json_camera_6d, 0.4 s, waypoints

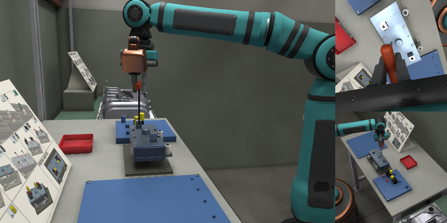R -91 -72 847, -3 97 23, 100 5 -8, 17. Camera 1241, 3 -97 -23
{"arm": {"position": [-0.091, -0.072, 0.847], "rotation": [0.085, -0.230, 0.969, 0.996, 0.052, -0.075], "gripper": 0.017}}

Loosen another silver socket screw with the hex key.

{"arm": {"position": [-0.074, -0.071, 0.836], "rotation": [0.869, -0.082, 0.488, 0.493, 0.216, -0.843], "gripper": 0.000}}
